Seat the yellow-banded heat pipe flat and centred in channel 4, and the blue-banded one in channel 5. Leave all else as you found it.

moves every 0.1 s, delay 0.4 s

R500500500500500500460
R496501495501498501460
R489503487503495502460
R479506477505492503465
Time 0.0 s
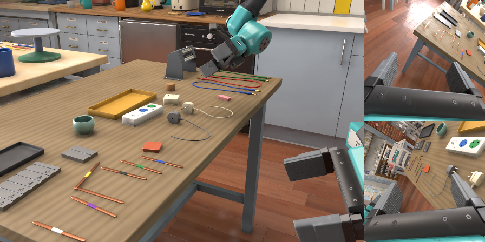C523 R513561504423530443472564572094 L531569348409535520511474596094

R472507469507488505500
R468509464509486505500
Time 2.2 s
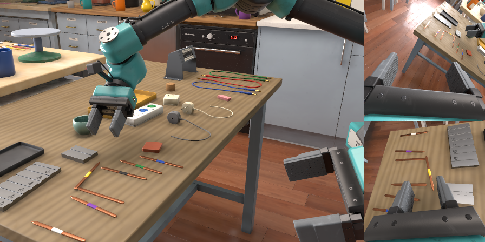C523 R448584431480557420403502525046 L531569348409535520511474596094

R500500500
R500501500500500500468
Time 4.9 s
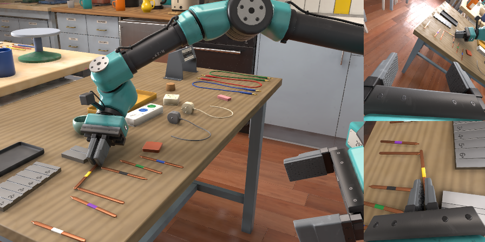C523 R445599426482556419402499521007 L531569348409535520511474596094

hold
hold
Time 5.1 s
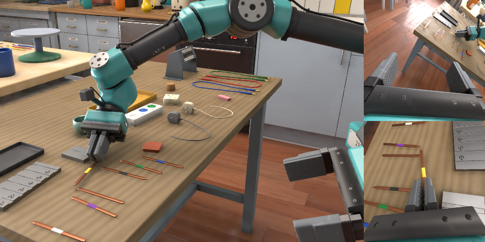C523 R445594426482556419402500521007 L531568348409535520511474596094

R493499495499503502500
R485496490497508504500
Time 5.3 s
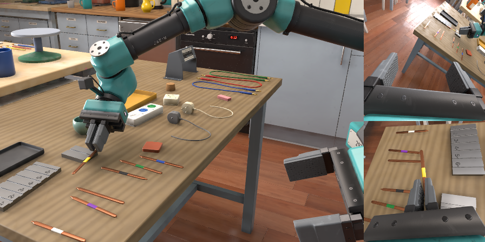C523 R445590426483557419402500521007 L531569348409535520511474596094

R477494484496512505500
R472492482495515507500
R470492481494517507500
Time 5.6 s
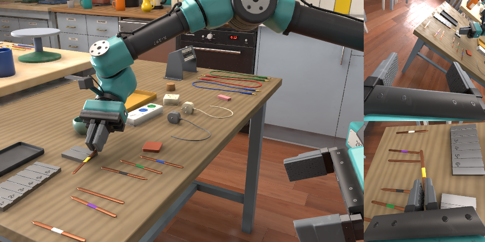C523 R445590426483556419402500521007 L531569348409535520511474596094

R471491485494518507500
R472492486495518506500
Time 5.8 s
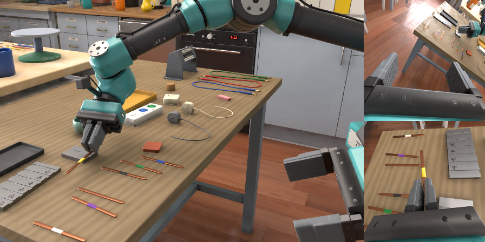C523 R442589424477554419404498526007 L531569348409535520511474596094

R473491488495518505500
R476492490495518504500
